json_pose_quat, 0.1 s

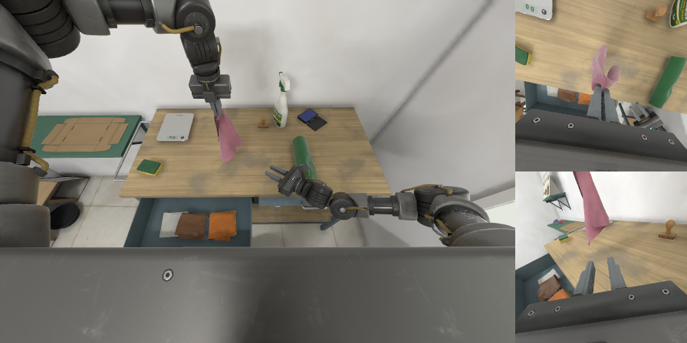R 481 -53 977, 60 77 -21, 79 -61 0, 24. L 598 135 1176, 8 0 -100, 1 -100 0, 3. Base. Head 0 59. Camera 118 0 1574, 52 0 -86, 0 -100 0
{"right": {"position": [0.481, -0.053, 0.977], "rotation": [0.275, -0.697, -0.343, -0.566], "gripper": 0.024}, "left": {"position": [0.598, 0.135, 1.176], "rotation": [0.002, -0.999, -0.006, -0.040], "gripper": 0.003}, "base": [0.000, 0.000, 0.000], "head": [-0.001, 1.028]}

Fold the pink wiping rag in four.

{"left": {"gripper": 0.000}}
